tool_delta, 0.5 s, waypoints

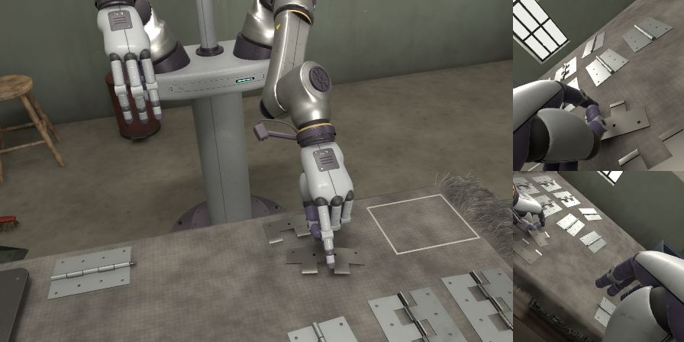R -211 322 696, 0 100 0, 28 0 -96, 106, tips 16 -12 136, 28 115 137, 5 116 138, -18 116 134. L 81 517 539, 3 99 -13, -22 13 97, 0, tips 36 -86 104, 29 -124 133, 6 -28 83, -11 -25 77. Camera 533, -3 58 82, 100 6 0

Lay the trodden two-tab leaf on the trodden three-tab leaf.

L503506524t501500500m500500500r500500500
